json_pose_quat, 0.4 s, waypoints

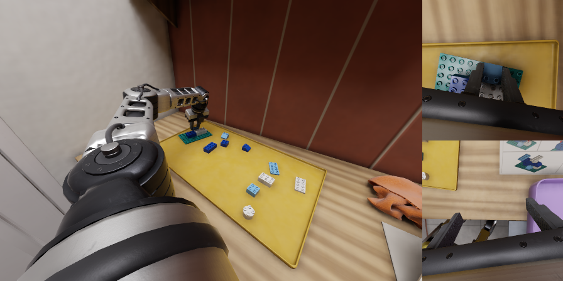R 327 -91 247, 27 22 -94, 64 -77 0, 110. L 331 743 41, -3 38 -92, 100 9 0, 30. Base. Head 62 34. Camera 81 78 418, 39 74 -56, 88 -47 0
{"right": {"position": [0.327, -0.091, 0.247], "rotation": [0.059, -0.925, -0.337, -0.167], "gripper": 0.110}, "left": {"position": [0.331, 0.743, 0.041], "rotation": [0.143, -0.660, -0.725, -0.133], "gripper": 0.030}, "base": [0.000, 0.000, 0.000], "head": [1.085, 0.589]}

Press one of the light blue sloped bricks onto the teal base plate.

{"left": {"position": [0.330, 0.743, 0.035], "gripper": 0.000}}
